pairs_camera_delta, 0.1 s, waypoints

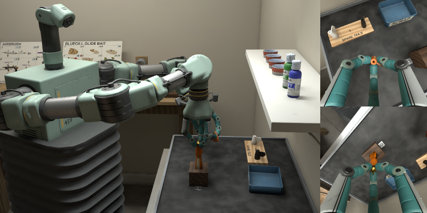R 123 113 1194, 4 94 34, 98 -10 15, 9, tips 0 -12 146, 11 6 146, -11 6 146. L 194 103 1368, 53 85 0, -11 6 -99, 11, tips 0 15 146, 12 -7 146, -10 -6 145. Base. Camera 667, -3 -94 -35

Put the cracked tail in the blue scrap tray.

R: position x=+1 y=+0 z=+0 rotation rx=-0.1 ry=-3.4 rz=-1.1 grip=-9 thumb thumb_x=+0 thumb_y=+2 thumb_z=-1 index index_x=-2 index_y=-1 index_z=-1 middle middle_x=+2 middle_y=-2 middle_z=-1 | L: position x=+0 y=+1 z=+0 rotation rx=+0.0 ry=+0.0 rz=+0.3 grip=-10 thumb thumb_x=+0 thumb_y=-6 thumb_z=-3 index index_x=-7 index_y=+7 index_z=-4 middle middle_x=+3 middle_y=+2 middle_z=-1 | base forward=+0 left=+0 turn_left=+0.0
